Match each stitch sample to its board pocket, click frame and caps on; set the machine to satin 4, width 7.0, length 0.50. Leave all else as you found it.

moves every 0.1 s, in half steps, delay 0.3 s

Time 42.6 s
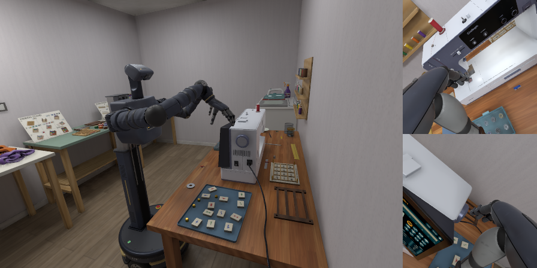C517 R518566504500600500594500466096t515488623i521606624m504606625r487607622l472604602e443540454 L519580627500600500406500534096t515512623i521394624m504394625r487393622l472396602e453584676

hold
R500496500 L500496500
R500484500e500484500 L500484500e500484500
R500470500e500468500 L500470500e500470500
R498456500e500458500 L498456500e500458500
R498448499e500454502 L498446499e502448501
R500448500e500452502 L500446500e502448501
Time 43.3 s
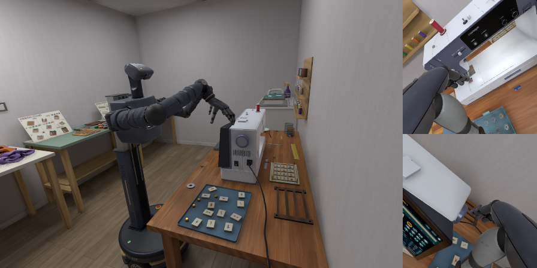C517 R518563504500600500594500466096t515488623i521606624m504606625r487607622l472604602e443537454 L519576627500600500406500534096t515512623i521394624m504394625r487393622l472396602e453580676

R500452500e500454500 L500454500e500454502
R500458500e500458500 L500458500e500458500
R500460500e500458500 L500460500e500460500
R500462500e500460500 L500462500e500462500
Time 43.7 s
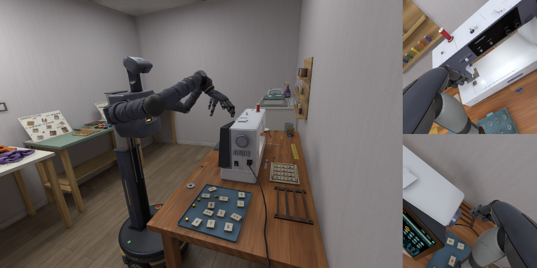C517 R518553504500600500594500466096t515488623i521606624m504606625r487607622l472604602e443529454 L519566627500600500406500534096t515512623i521394624m504394625r487393622l472396602e453572677

R500462498e500464500 L500464500e500464500
R500464500e500464500 L500462500e500464500
R500462500e500462500 L500462500e500462500
R498464500e500464498 L500464498e500464498
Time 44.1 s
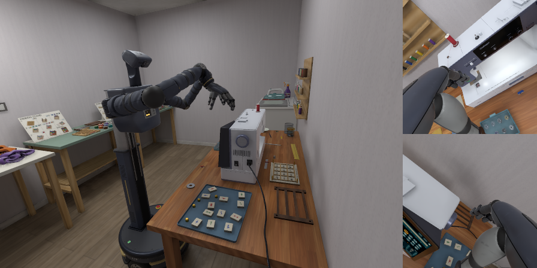C517 R518543504500600500594500466096t515488623i521606624m504606625r487607622l472604602e443519454 L519557627500600500406500534096t515512623i521394624m504394625r487393622l472396602e453561677

R498474500e499468496 L500474498e495474497
hold
L500498500
hold
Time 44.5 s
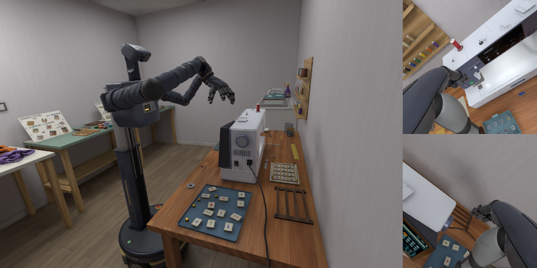C517 R518537505500600500594500466096t515488623i521606624m504606625r487607622l472604602e443513454 L519550627500600500406500534096t515512623i521394624m504394625r487393622l472396602e453555677

R502496500
hold
hold
R499500502502500500500
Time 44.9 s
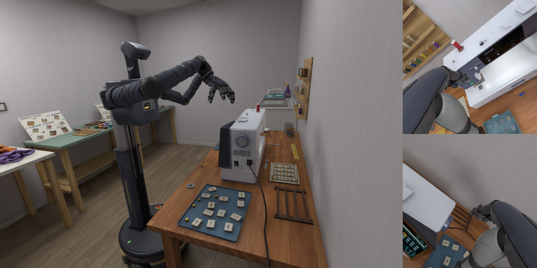C517 R518536504500600500594500466096t515488623i521606624m504606625r487607622l472604602e443510454 L519550627500600500406500534096t515512623i521394624m504394625r487393622l472396602e453554676

R498506511509500502500
R495514524519500504500
R494520536528502504500
R491524549538502505500
